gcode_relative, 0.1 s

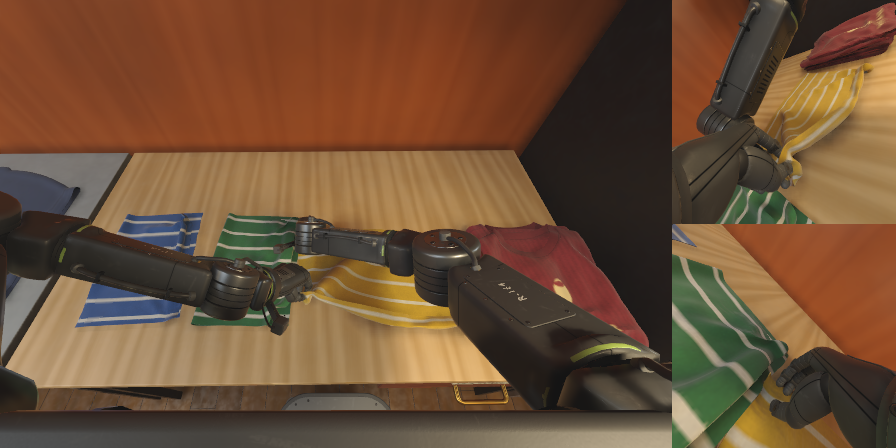R 560 85 792, 5 1 -100, 99 15 5, 16, tips 13 28 103, 18 58 106, 4 55 105, -11 56 103, -23 58 92. L 338 73 918, -11 -9 -99, -82 57 4, 0, tips 15 -44 101, 18 -48 106, 4 -32 102, -11 -39 102, -23 -39 91. Base. Head 0 54. Camera 126 1 1479, 58 0 -81, 0 -100 0

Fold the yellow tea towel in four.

T1 G91 G1 X0.0 Y0.0 Z0.0 A0.0 B0.0 C0.0 S27.4
T1 M100 (thumb) 0.0 -1.6 0.1
